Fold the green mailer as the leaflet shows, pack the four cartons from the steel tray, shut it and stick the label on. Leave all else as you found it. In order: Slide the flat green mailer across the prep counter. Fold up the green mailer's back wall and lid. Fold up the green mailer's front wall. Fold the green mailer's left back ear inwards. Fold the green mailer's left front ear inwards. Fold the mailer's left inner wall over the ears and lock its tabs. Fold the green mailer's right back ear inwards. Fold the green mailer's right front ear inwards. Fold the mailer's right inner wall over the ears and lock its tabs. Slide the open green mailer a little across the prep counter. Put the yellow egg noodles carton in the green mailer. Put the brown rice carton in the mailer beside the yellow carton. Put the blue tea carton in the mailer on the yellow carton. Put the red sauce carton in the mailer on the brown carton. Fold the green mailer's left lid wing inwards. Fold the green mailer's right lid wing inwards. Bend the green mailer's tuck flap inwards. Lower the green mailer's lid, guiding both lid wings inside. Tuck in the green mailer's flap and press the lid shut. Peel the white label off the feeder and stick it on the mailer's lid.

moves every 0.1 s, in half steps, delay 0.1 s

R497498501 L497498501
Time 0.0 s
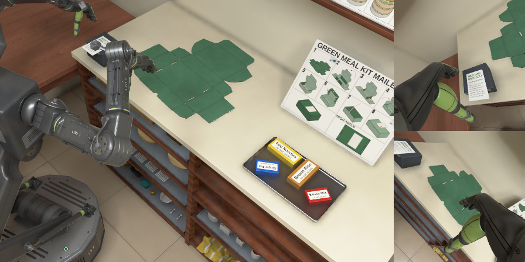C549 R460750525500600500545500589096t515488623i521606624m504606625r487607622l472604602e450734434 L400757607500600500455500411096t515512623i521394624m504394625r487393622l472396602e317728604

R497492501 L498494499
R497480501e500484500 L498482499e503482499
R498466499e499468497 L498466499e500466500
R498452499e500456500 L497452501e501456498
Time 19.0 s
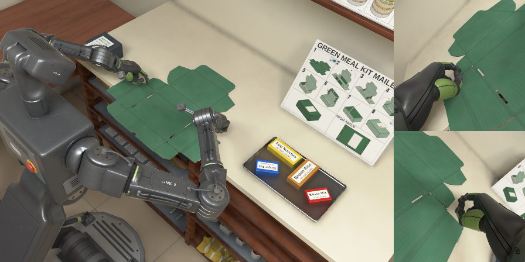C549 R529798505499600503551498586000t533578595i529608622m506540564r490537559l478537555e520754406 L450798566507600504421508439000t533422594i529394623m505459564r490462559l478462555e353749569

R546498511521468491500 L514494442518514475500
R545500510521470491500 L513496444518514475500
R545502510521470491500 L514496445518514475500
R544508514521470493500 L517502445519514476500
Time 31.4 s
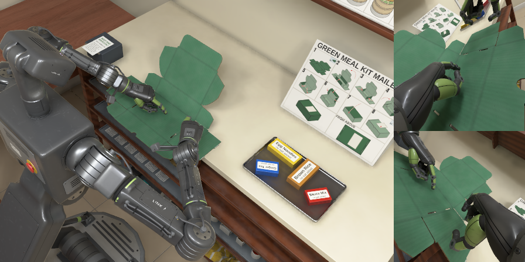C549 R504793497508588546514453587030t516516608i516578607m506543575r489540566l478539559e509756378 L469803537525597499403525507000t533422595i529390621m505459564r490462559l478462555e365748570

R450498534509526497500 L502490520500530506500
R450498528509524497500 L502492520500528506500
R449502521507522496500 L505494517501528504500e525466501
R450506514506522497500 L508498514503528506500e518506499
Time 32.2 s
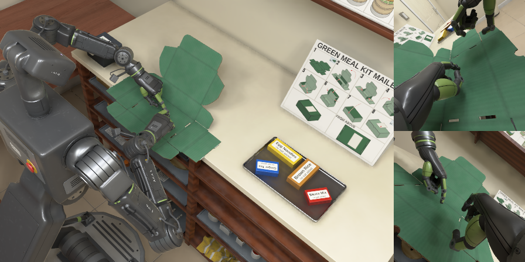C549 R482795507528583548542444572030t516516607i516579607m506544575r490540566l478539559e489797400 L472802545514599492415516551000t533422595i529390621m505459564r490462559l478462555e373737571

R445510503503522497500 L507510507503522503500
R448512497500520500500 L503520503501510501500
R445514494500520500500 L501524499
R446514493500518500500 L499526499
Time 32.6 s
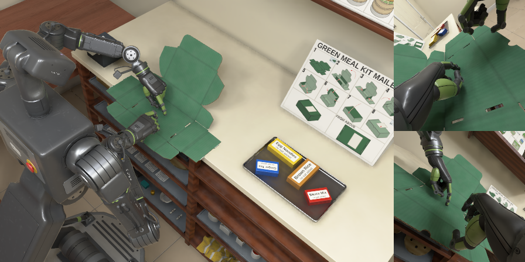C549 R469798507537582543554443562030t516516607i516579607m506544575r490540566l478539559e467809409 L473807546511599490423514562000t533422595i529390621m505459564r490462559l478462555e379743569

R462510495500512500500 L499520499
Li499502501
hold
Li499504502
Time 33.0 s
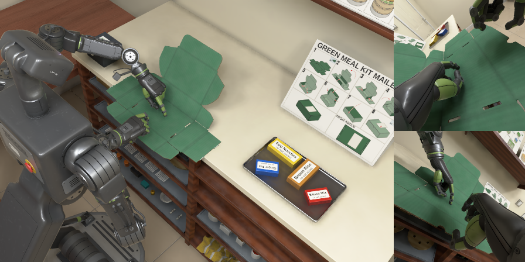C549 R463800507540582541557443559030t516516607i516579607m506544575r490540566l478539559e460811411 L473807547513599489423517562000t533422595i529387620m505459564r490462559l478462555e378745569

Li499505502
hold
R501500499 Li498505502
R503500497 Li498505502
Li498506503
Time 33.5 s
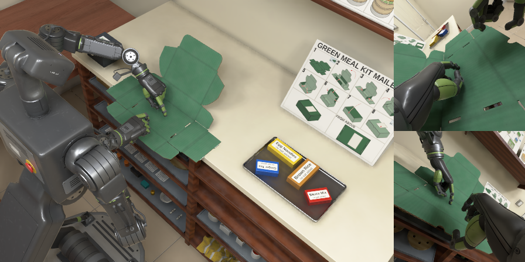C549 R464800507540582541557443559030t516516607i516579607m506544575r490540566l478539559e461810411 L473807546513598489423517562000t533422595i529388620m505459564r490462559l478462555e378745569

hold
Li498506503
hold
R503506500
R501526499 L500518497i498505502
R503540500 L500520497
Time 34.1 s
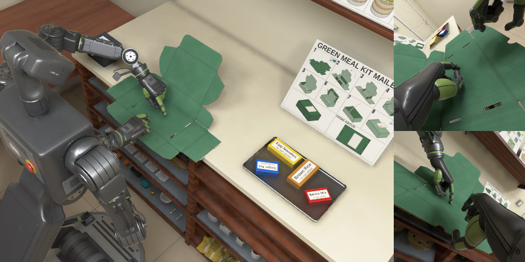C549 R464801507540582541557443559030t516516607i516579607m506544575r490540566l478539559e461810409 L473807546513598489423517562000t533422595i529389621m505459564r490462559l478462555e378745569

R511536503 L500520497506500506500
R522520506e518496496 L499522499
R530502508e522496506 Li498506502
R531486509e519496515 L500520497
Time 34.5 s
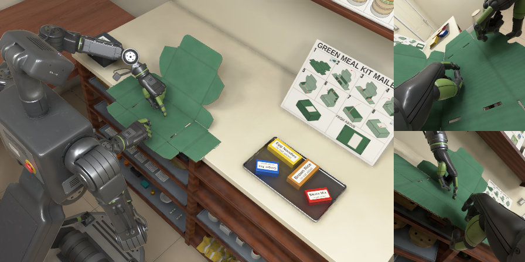C549 R466807507540582541557443559030t516516607i516579607m506544575r490540566l478539559e464810407 L473808546514598488423518562000t533422595i529388621m505459564r490462559l478462555e378746569

R524466511499500501500e512498527 Li498508502
R520452512497500503500e507498540 Li498509503
R522444518496500504500e507498554 Li498510503
R528444523494500506500e511496564 Li499509503
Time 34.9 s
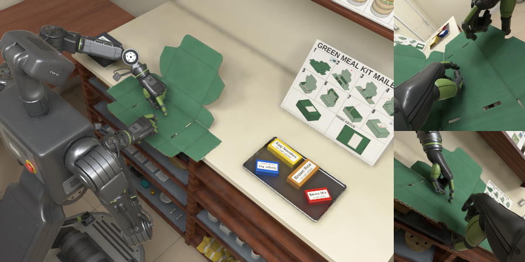C549 R471800510539583539558445560032t516514608i516579607m506544575r490540566l478539559e466809415 L474807546514598488423519562000t533422595i528387620m505459564r490462559l478462555e378746569

R533454532493500507500t500502499e514494570 Li500510503
R539464541493502507500e517490567 Li501510504
R540476542494502506500t500503499e518486557
R540488539496500507500e523484544
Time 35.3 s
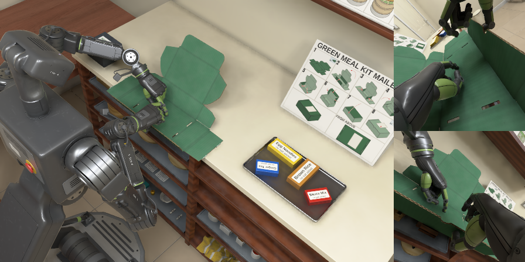C549 R478793517535587535561451563032t516514608i516579607m506544575r490540566l478539559e470807428 L474808546514598489423518561000t533422595i527386619m505459564r490462559l478462555e378746569

R539500538496500507500t500504498e535482533 Li502512504
R535508533496500504500e546476525 Li502513505
R532514528496500504500e543478517 Li503514505
R519514515e524486508
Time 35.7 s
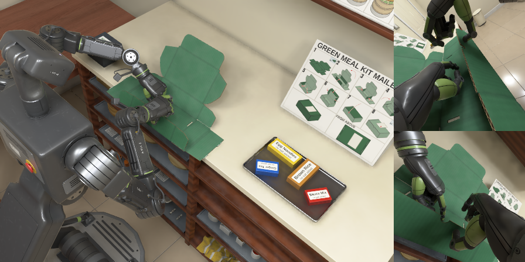C549 R485793524531590532562456564029t516517607i516579607m506544575r490540566l478539559e478803433 L474808547514598489423518561000t533422595i527386620m505459564r490462559l478462555e378746569

R489496486501500499500 Li502516505
R464476459506502494500
R455472449509506492500 Li501517505
R467472457507506493500t500499500 Li501517505
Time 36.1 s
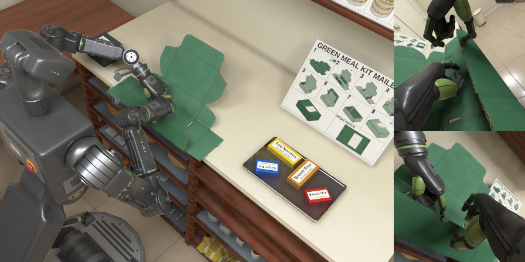C549 R481791520533589533562453563028t516518606i516579607m506544575r490540566l478539559e476804431 L474808547514598489423518561000t533422595i529387620m505459564r490462559l478462555e378746569

R499468476499500499500t500498500 Li501517505
R527468491490492504500 Li501518505
R545478498486480508500t500498500
R552486500486470508500t500499500e560472482 Li501518506
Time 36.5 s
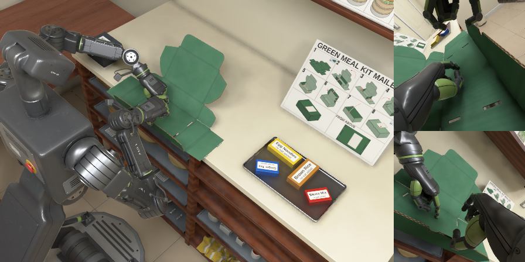C549 R483785516532589532561455566030t516516607i516579607m506544575r490540566l478539559e480802432 L474808547514598489423518561000t533422595i529388620m505459564r490462559l478462555e378746569

R554490501487466510500e563468473 Li501519506
R554490501486464511500
R554492501486466511500
R545492501487470510500
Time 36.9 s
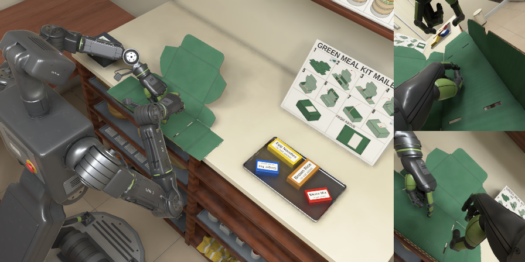C549 R493784516519594528547466582030t516516607i516579607m506544575r490540566l478539559e490797428 L474807546514598488423518561000t533422595i529389621m505459564r490462559l478462555e378746569

R525494501494482506500
hold
hold
hold
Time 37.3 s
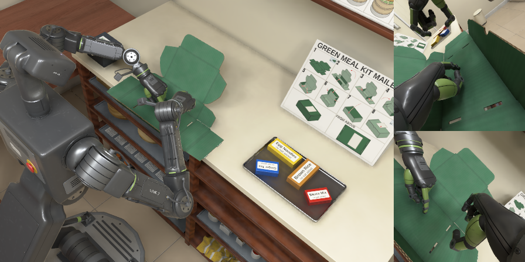C549 R499783517511596525536472589030t516516607i516579607m506544575r490540566l478539559e496792426 L474807546514598488423519560000t533422595i529390621m505459564r490462559l478462555e378746569

hold
R497498500
R494498500 Li501517504
hold
Li500518504
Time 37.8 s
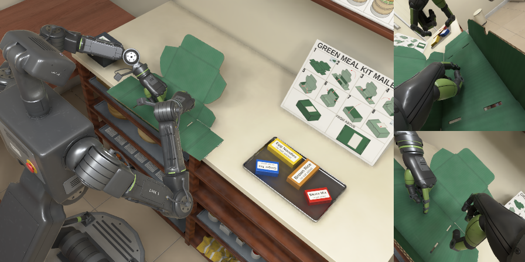C549 R498783517511596526536472589030t516516607i516579607m506544575r490540566l478539559e496792426 L474807546514598488423519560000t533422595i529390621m505459564r490462559l478462555e378746569

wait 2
Rt500499500i500500501
Rt501497506i500504508m500500506r500500502l501500501
Rt502490514i501514516m499506525r499500518l501498509
Rt501481515i502522515m498531544r497518545l500504531 Li500518505
Rt499477509i504520507m499555541r496550552l496531547
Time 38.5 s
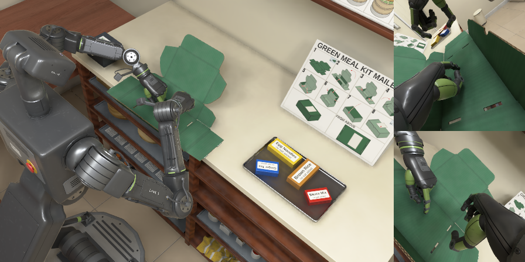C549 R498783517511596526536472589037t517512614i516585617m505543584r490539571l479538562e496793426 L474807546514598488423518560000t533422595i529390621m505459564r490462559l478462555e378746569

Rt499484503i502508502m500550523r498564534l492561534
Rt500491500i502501501m499529506r500544510l491557512 Li500519505
Rt499497500i502502500m499515500r501522499l497531496
Rt499498500r500509499l501512495
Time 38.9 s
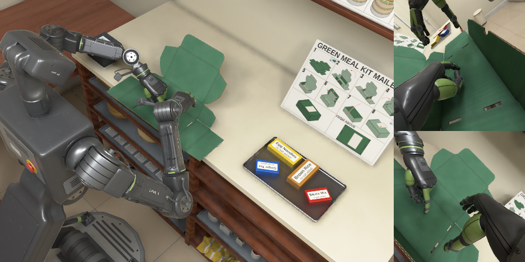C549 R498783517511596525536472589096t516490623i519604625m505598625r487598623l472591608e496793426 L474807546514598488423518561000t533422595i529390621m505459564r490462559l478462555e378746569

Rr500505499l501506496
hold
R496496498496502501500l500502499
R484490498486504508500
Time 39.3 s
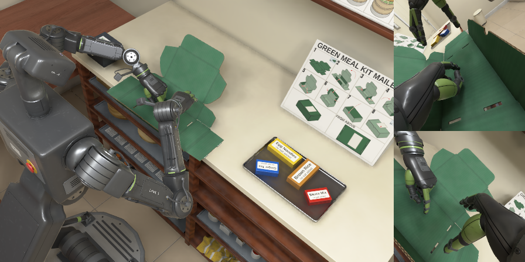C549 R498783517511596525536473589096t515488623i521606624m504606625r487606622l472604602e496792427 L474807546514598488423519561000t533422595i529390621m505459564r490462559l478462555e378746569

R473484498476508512500
R468482498470508515500 Li501519505
R468482495470508515500e517458564
R468482495470508515500e528446553
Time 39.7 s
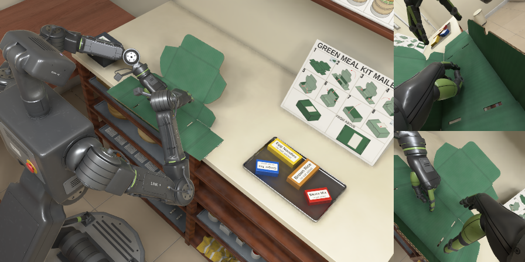C549 R492780516502600507543493590096t516488623i521606624m504606625r487607621l472604602e498786441 L474807546514598488423519561000t533422595i529390621m505459564r490462559l478462555e378746569

R468480495471508513500e541430541
R468480495471508513500e556408527
R472484494471510516500e553402518
R473490492471510516500e538414517
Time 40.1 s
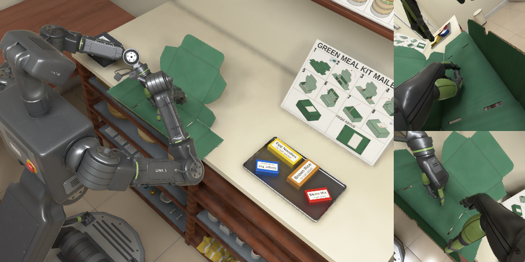C549 R486776514493599489547513587096t516488623i521606624m504606625r488607621l472604602e506773447 L474807546514598488423519560000t533422595i529390621m505459564r490462559l478462555e378746569

R475502494476508512500e524436513 Li500520504
R480532497484506510500e517464498
R490564498491504505500e516484479
R497584500e516492468 Li500520505
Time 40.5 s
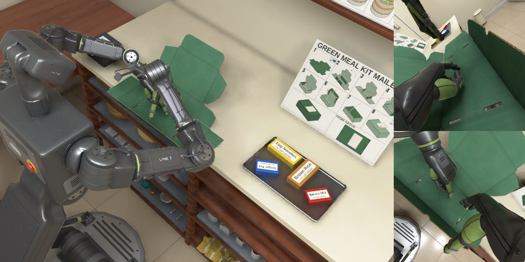C549 R480778513483595472550532580096t515488623i521606624m504606625r488607621l472604602e512759448 L474807546514598488423519560000t533422595i529390621m505459564r490462559l478462555e378746569

R504584504e509504472
R512564513501500501500e502512484
R521536522
R526514530
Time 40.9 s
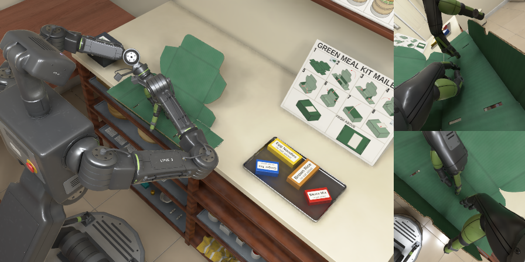C549 R482796515482594471551535579096t516487623i521606624m504606625r488607621l472604602e514760443 L474807546514598488423519560000t533422595i529390621m505459564r490462559l478462555e378746569

R525508529
R517512517t499510504
R507516504t499512504
R500518500t499513505
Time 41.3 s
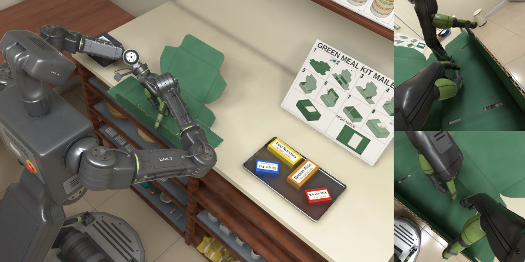C549 R486797519481594470550535579096t516480620i521606624m504606625r488607621l472604602e513760445 L474807546514598488423518560000t533422595i528390621m505459564r490462559l478462555e378746569

R499522499t499516506 Li501520505
R499524496t499519507m501502500
Rt500521507m501503500
Rt500523507m501504500
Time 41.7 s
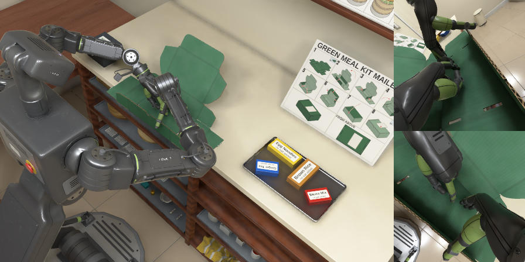C549 R486798520481594471551535579096t514478619i521606624m503604625r488607621l472604602e513760445 L474807546514598489422518560000t533422595i528390621m505459564r490462559l478462555e378746569

Rt500524507
Rt501525507m501504500
Rt501517504m501505500
Rt501508502m501507501
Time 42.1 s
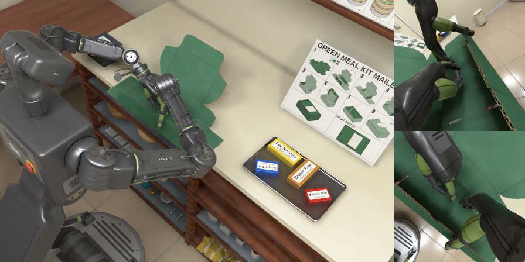C549 R486798520482594472551533579092t515497625i521606624m504602625r488607621l472604602e513760445 L474807546514598489422518560000t533422595i528390621m505459564r490462559l478462555e378746569

Rt500502500m501509501
Rt500498500
Rt500494499m501510500
Rt500493498m501511500
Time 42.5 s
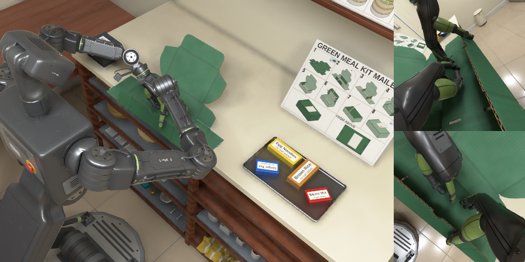C549 R486798520484595474551531580088t515501626i521606624m504602625r488607621l472604602e513760444 L474807546514598489422518560000t533422595i528390621m505459564r490462559l478462555e378746569

Rt500493498m501512500 Li502520505
Rt500495498m501513499
R497516494t501496499m501514499
R496504493t500497499
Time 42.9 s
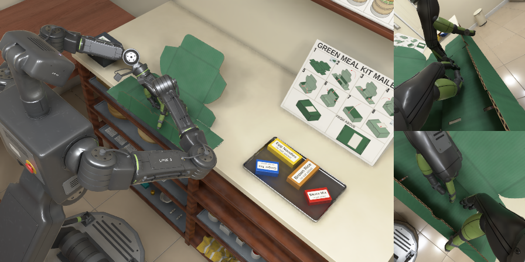C549 R486798520484595474552531580096t515491624i521606624m504602626r488607621l472604602e513760444 L474807546514598489422518560000t533422595i529390621m505459564r490462559l478462555e378746569

R493494490m501515498
R488494487
R485498484m500509498
R486504486m500502499
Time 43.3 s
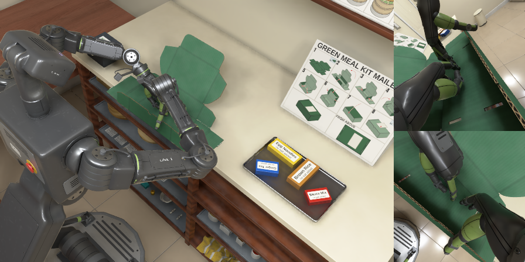C549 R485797518483594472551533579096t515487622i521606624m504617624r488607621l472604602e514760444 L475807546514598488422519560000t533422595i530390621m505459564r490462559l478462555e378746569

R489508488t499500500m500498501
R492514491t499498499m500492502 Li500520505
R494518494t499497499m501488503
Rt499496498m501485503
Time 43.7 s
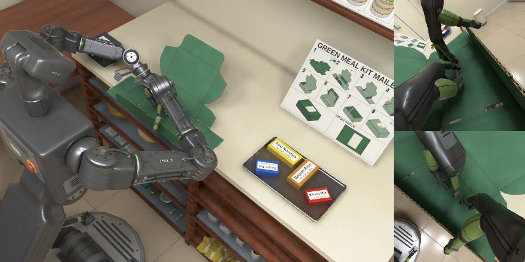C549 R483797517483595473551532580096t515486622i521606624m503621622r488607621l472604602e514761443 L475807546514598488422519560000t533422595i530390621m505459564r490462559l478462555e378746569

Rt499497498m501484504 Li500519505
R495514491t500498499m501482505
Rt500499500m501481505
Rt500501501m501480505
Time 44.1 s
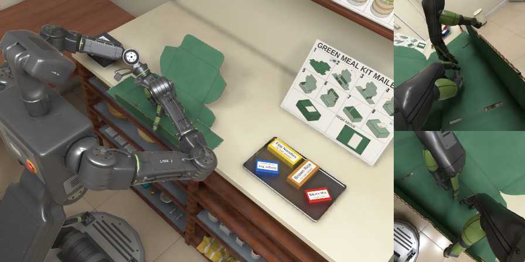C549 R484798517484595474552530580096t515481620i521606624m504616622r488607621l472604602e514761443 L474807546514598488422519560000t533422595i529390622m505459564r490462559l478462555e378746569

Rt500504502m501481504
Rt500506502m500485503 L489522497i500520505
Rt500508503m500490502
Rt500509503m500495502
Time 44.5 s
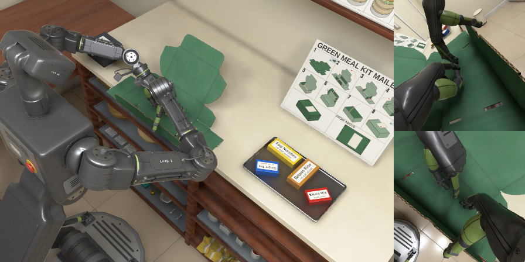C549 R483798517483595473551531580096t515482621i521606624m505598626r488607621l472604602e513761443 L474807546514598488422519560000t533422595i529390622m505459564r490462559l478462555e378746569

Rt501509503m500498501 Li500519504
Rt501509503m500500501
Rt501509503m500502501
Rt501508502m500503500
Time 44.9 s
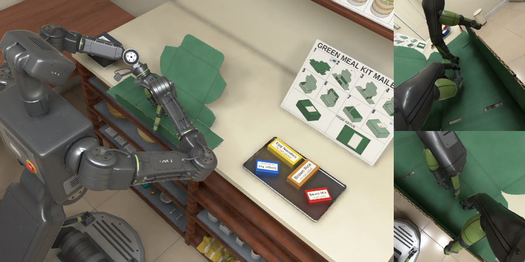C549 R483798517483595473551532580096t515488623i521606624m505598626r488607621l472604602e513761443 L474807546514598488422518560000t533422595i529390621m505459564r490462559l478462555e378746569

Rt501507502m499505500
Rm499506500
Rm499507500
Rt501503501m499509500 Li500519505
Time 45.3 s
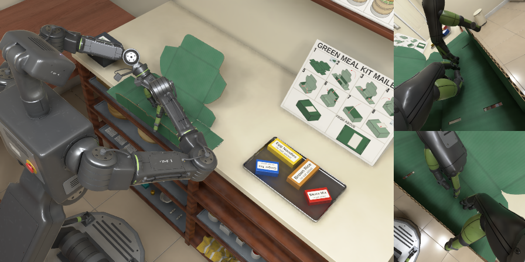C549 R483798516483595473551532580096t515492624i521606624m504599626r488607621l472604602e513761443 L474807546514598488422518560000t533422595i529390621m505459564r490462559l478462555e378746569

Rt501502500m499510500
Rt500501500m499511500
Rm500512499
Rt500499500m500513499
Rt500499500m500515499
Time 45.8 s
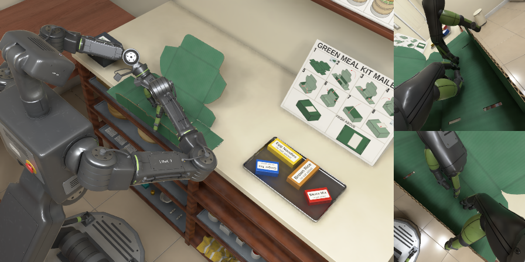C549 R483798516483595473551532580095t516493624i521606624m504600626r488607621l472604602e513761443 L474807546514598489423518560000t533422595i528390621m505459564r490462559l478462555e378746569

Rt500499499m500516498
Rt500499500m499517498
Rm499518497 Li501520505
Rm499519497
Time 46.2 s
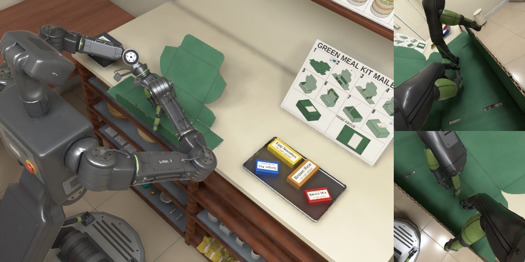C549 R483798516483595473551532580096t516490624i521606624m504601626r488607621l472604602e513761443 L474807546514598489422518560000t533422595i528390621m505459564r490462559l478462555e378746569

Rt500501500m500520497
Rt500502500m500520496
R500514500m500521496 L492518500
R500518500m499522495 L497504500i502519505
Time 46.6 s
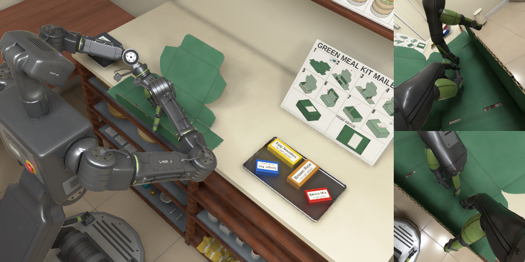C549 R483798516483595473551532580096t516490623i521606624m504602626r488607621l472604602e513761443 L474807546514598489422518560000t533422595i528391622m505459564r490462559l478462555e378746569

R500520500m499523495 L497488503
R501520499m500524495 L488472508505500509500i501516503
R501520499m500525494 L473460518508494512500i499512502e483450508
Rt500502500m500526494 L447456531511486514500i499496499e453434512
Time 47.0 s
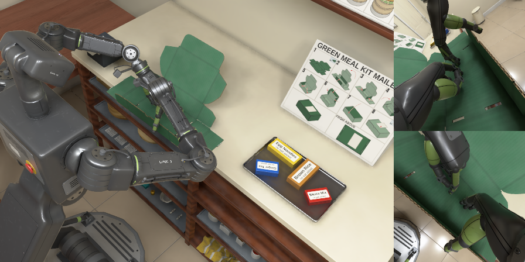C549 R483798516484595474551531580096t516490623i521606624m504601626r488607621l472604602e513761443 L471801548509599492421512560000t533422595i530409626m505459564r490462559l478462555e377740570

Rm500527493 L427460542512480516500i499487498
Rm500526493 L417470552511476517500i499485497
Rt499501500m500526493 L421476559509474516500i499489497
Rt499501500m500526493 L423488565505474514500i500492497e429472495
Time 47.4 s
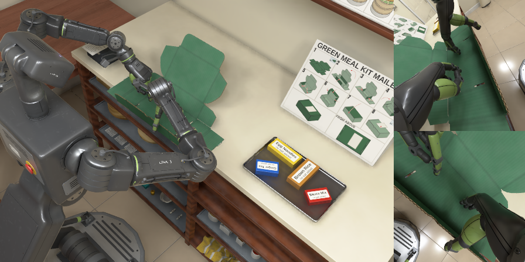C549 R483798516484595474552530580096t516491623i521606624m504607624r488607621l472604602e514762443 L454794559499600501411498546000t533422595i529395623m505459564r490462559l478462555e361729571

Rt499500500 L428492569505474514500
Rt500498500m501521495 L437492579505474514500
L454494585504474513500
Rm501520496 L478496596503472511500
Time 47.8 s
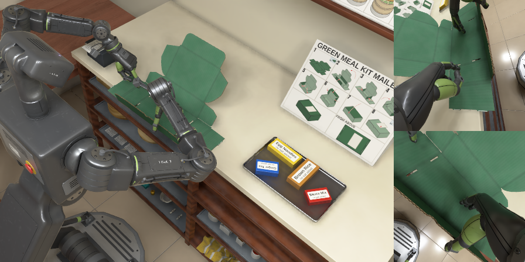C549 R483798516484595474552530580096t515490623i521606624m504608624r488607621l472604602e514762443 L440793573490599503405490529000t533422595i529390621m505459564r490462559l478462555e352727570

Rm501519496 L505502598503470509500e523494503
L539512584501470504500e554494507
Rt500501500m501518496 L562520560500474503500
Rt500502500 L570524519501482501500
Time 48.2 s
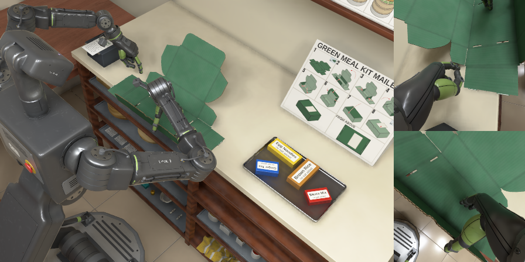C549 R483798516484595474552530580096t515489623i521606624m504608625r488607621l472604602e513761443 L442794592485599500401485508000t533422595i529390621m505459564r490462559l478462555e356726570

Rt500503500 L558520483
L522516460501500499500
Rt500502501m501519496 L490510449500506500500
L472496447500510500500
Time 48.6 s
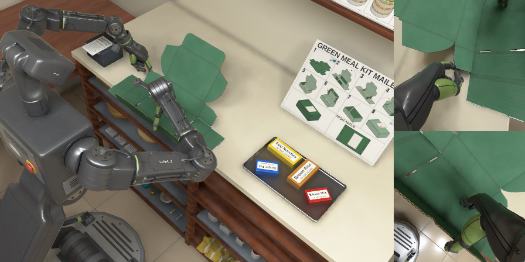C549 R483798517484595475552530580096t516491623i521606624m504607625r488607621l472604602e513761443 L450798588485599500401485503000t533422595i528390621m505459564r490462559l478462555e365727571

L473486446500512500500i501501500e460484496
L487480446500514500500e477482497
Rm501518496 L506478445500516500500e499486499
Rt500501500 L525482448499516501500e520490500
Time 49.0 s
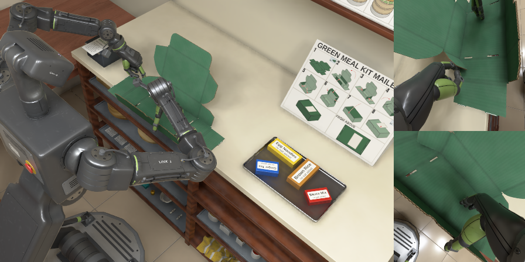C549 R483798516484595474552530580096t516491623i521606624m504607625r488607621l472604602e514762443 L446795576485599502402485512000t533422595i528391621m505459564r490462559l478462555e358725571

L544488456499516501500e540492501
Rm500517496 L555496467500514500500
L561504477500514500500i501499500
L564514489500514500500
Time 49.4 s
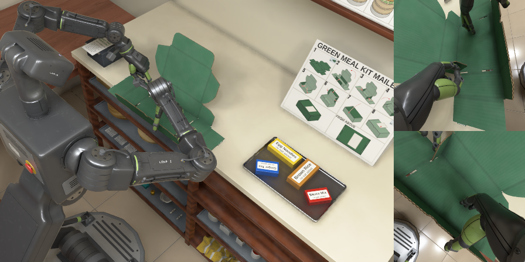C549 R483798516484595475552530580096t516491623i521606624m504607625r488607621l472604602e514761443 L455792567485599504404485523000t533422595i529391622m505459564r490462559l478462555e365723571

L544516500500514500500
Rm500517497 L482500504500510500500
L421490506500510500500i500498499e421492504
L396494516499520499500e402504502
